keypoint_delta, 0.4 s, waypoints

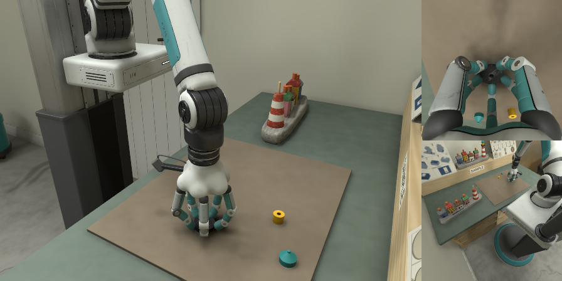R -11 449 528, 0 100 0, 95 0 32, 40, tips 0 -27 147, 26 -9 146, 16 22 147, -17 24 146, -27 -8 146. Base. Camera 1292, 0 44 90, 100 -1 0

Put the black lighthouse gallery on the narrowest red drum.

R508467517514500504486500495t500506498i493503497m494493497r506493497l507503497 B499499500
